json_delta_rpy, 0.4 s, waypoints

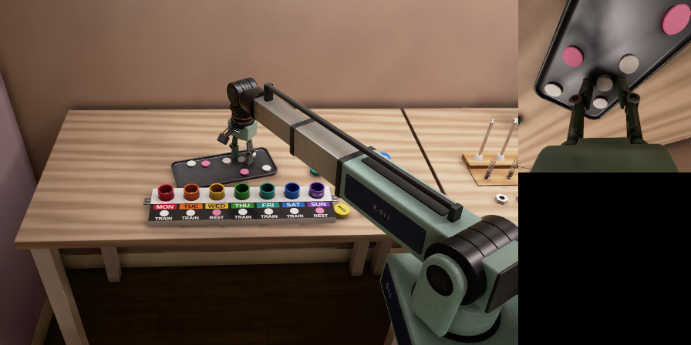R 437 -671 872, 0 0 -100, 82 -57 0, 38. Base. Camera 467 568 1842, -5 -77 -64, -100 4 3

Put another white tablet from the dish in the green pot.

{"arm": {"position": {"x": -0.1, "y": 0.1, "z": 0.1}, "grip": 0.17}, "base": {"forward": -0.4, "left": 0.0, "turn_left": 0.0}}
